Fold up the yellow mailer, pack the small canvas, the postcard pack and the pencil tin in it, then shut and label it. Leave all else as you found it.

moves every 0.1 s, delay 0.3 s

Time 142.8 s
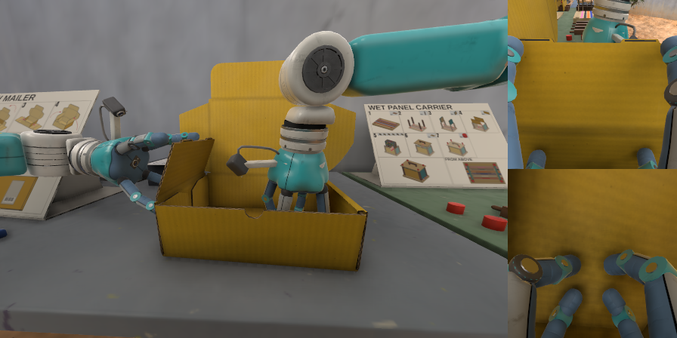C512 R517534315497599516555488583030t500478623i522500623m500522623r478500623e589474301 L470514321599513494505430429126t500573623i573500623m500427623r430500624e371501268 E500512

Lt500488500i487500501m500512500r512500500
Li488500500
L501499500t500491499i490500499m500510499r512500500
Rt500492503 Lt500494499i491500499m500510499r513500500
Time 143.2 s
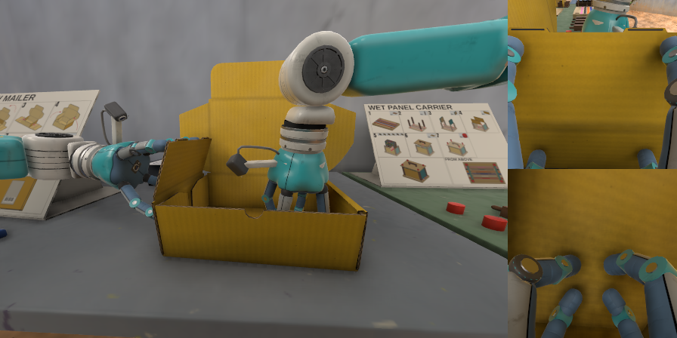C512 R517534315497599516555488583030t500478623i522500623m500522623r478500623e589474301 L469515321599514494505430429126t500570624i570500624m500430624r430500623e371501268 E500512

Lt500494500i489500500m500511500r513500501
Lt500494500i488500500m500512500r514500501
Lt500494500i488500500m500512500r513500500
Lt500493500i488500500m500512500r512500500
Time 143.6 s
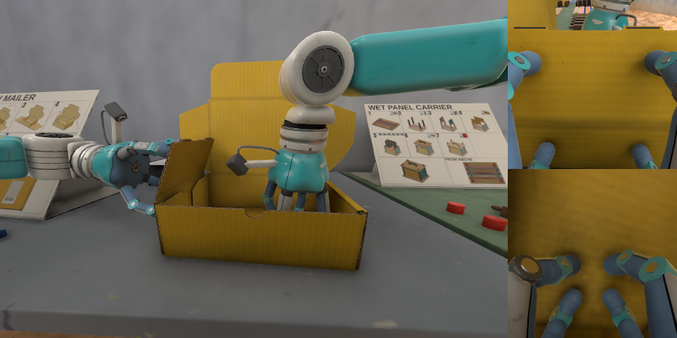C512 R517534315497599516555488583030t500478623i522500623m500522623r478500623e589474301 L469515321599514494505430429100t500558623i556500623m500444623r442500623e371501268 E500512

Lt500493500i489500500m500511500r512500500
Rt500493503 Lt500492500i495500500m500505500r513500500
Lt500492500i496500500m500505500r512500500
Lt500491500
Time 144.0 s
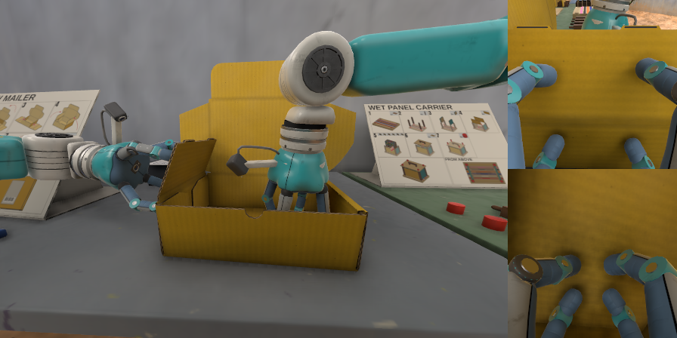C512 R517534315497599516555488583030t500478623i522500623m500522623r478500623e589474301 L469516321599514494505430429081t500551623i543500623m500457623r450500623e371501268 E500512

Lt500495500i498500500r505500500
Lt500495500m500501500r505500500
hold
hold
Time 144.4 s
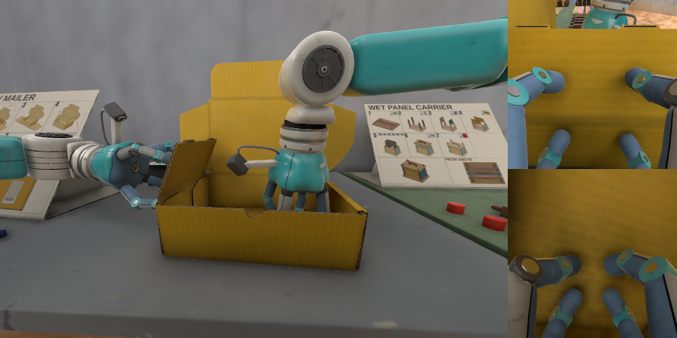C512 R517534315497599516555488583030t500479623i522500623m500522623r478500623e589474301 L469516320599514494505430429064t500541623i537500623m500463623r457500623e371501268 E500512

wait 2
Rt500493503
Lt500497499i496500499m500504499r504500500
Rt500494502 Lt500493498i490500498m500510498r510500499
Lt500490497i485500496m500514496r515500497
L502498500500500501500t500506501i506500501m500494501r504500501e500494503
L505497501501501510500r500500501
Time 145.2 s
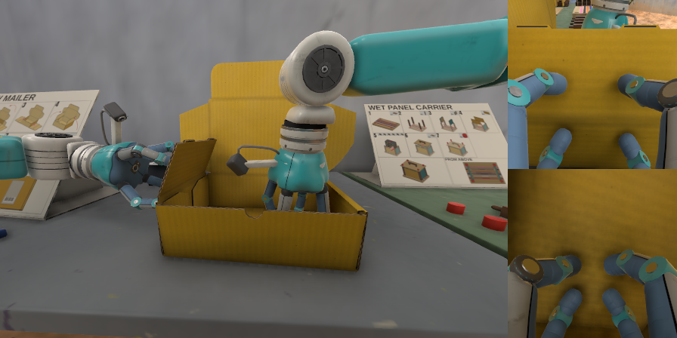C512 R517534315497599516554488583030t500479623i522500623m500522623r478500623e589474301 L469516321599514494505430429055t500534623i534500623m500466623r457500623e371501268 E500512

L507495502501501520500i512500502m500488502r497500502
L509496503502502528500t500503500r497500501
L510497503503502532500r497500501
L510499502503501534500
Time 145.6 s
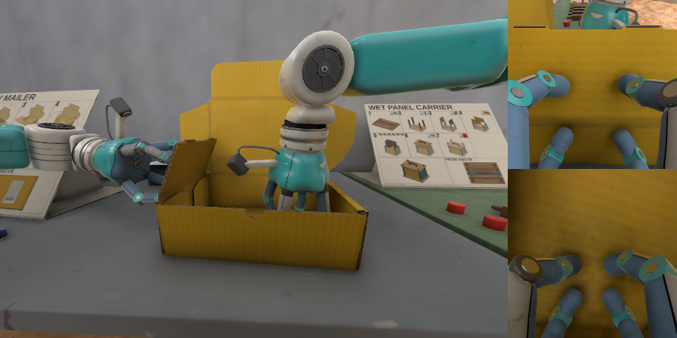C512 R517534315497599516554488583030t500479623i522500623m500522623r478500623e590474301 L470515321597524493512432428059t500537623i535500623m500465623r464500622e371496270 E500512

L510501502504500534500i502500500m500499500
L509504503504500534500
L509507504504499535500r500500499e543458525
L508512505503499535500i503500501e551463525
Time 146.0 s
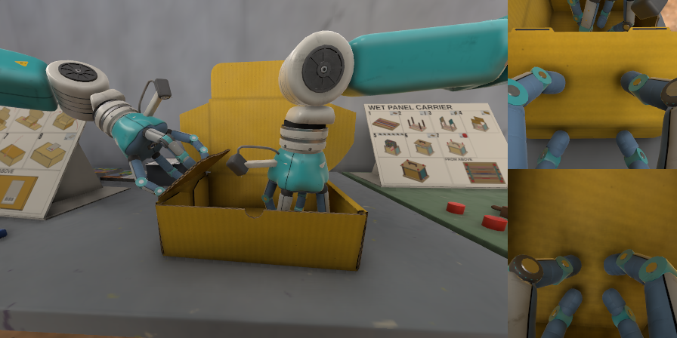C512 R517534315497599516555488583030t500479623i522500623m500522623r478500623e589474301 L473515322574566492540447425064t500539623i537500623m500462623r461500624e377475279 E500512

L507516507503500534500i503500501e554474523
L505520507503500528500i503500501
L503520507503500521500t500496500i497500500m500504500r504500500
L499515504502500513500t500495500i499500500m500505500
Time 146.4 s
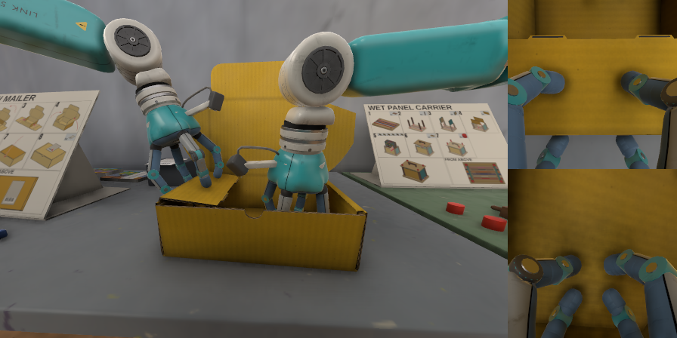C512 R516534315497599516555488583030t500479623i522500623m500522623r478500623e589474301 L476521324526596497561481423064t500539623i539500623m500461623r461500623e400454292 E500512

L497508502501500507500t500501500i500500499r504500500
L495504501500500504500t500502500i501500500m500499500r504500500
L495502500500500503500r504500500
Rt500495503 L495502500500500503500r504500500
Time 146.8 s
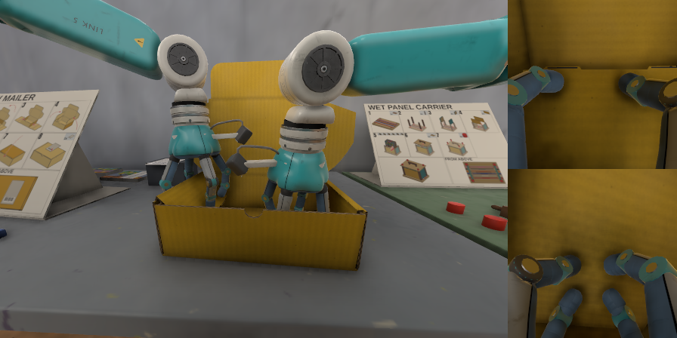C512 R516534315497599516555488583030t500479623i522500623m500522623r478500623e589474301 L476528326504600500564497423059t500537623i539500623m500465623r464500623e411453296 E500512

R501504499 L496502500500500503500r504500500
R500494498500501500500 L497501500501500504500r504500500
R499481496500502500500 L497501500501500504500r504500500
R497465494501503500500t500499500r499500500e498476499 Lr504500500
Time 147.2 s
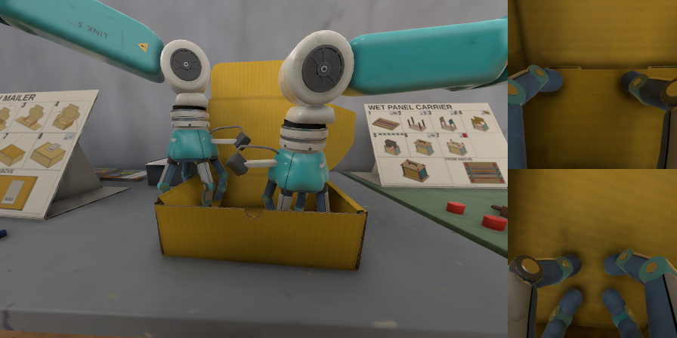C512 R516534315497599516555488583029t500479623i522500623m500522623r478500623e589474301 L474529326500600500564500423063t500539623i540500623m500463623r468500623e412453296 E500512

R495456492502504501500t500510498i496500500m500496500r509500498 L499500499r504500500
R491459487505508505500t500511498i495500500m500495500r511500498 L500501499r504500500
R487468483509512509500t500510498m500495500r510500498 Lr504500500
R482475482511514511500i495500500m500494500r508500499 Lr504500500
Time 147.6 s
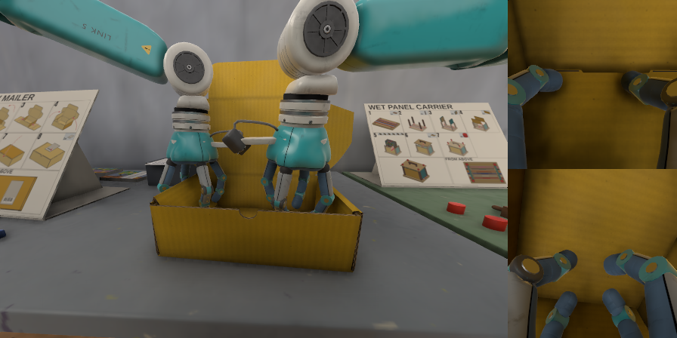C512 R515522313497598517558487580031t500477625i521500623m500521623r474500625e589466300 L473530326496600501564503423063t500539623i540500623m500462623r473500623e413453297 E500512

R476480482511514511500i495500500m500495500r506500500 L500500499t500494499i491500498m500509498r507500497
R466487488508508508500t500506497i492500496m500491496r509500496 Lt500479494i471500491m500529490r525500487
R458495495504502505500t500501500i497500500m500498500r503500500 Lt500468486i456500478m500543477r538500472
R453499499t500504498i493500497m500493496r508500496 Lt500470484i458500475m500538475r539500468
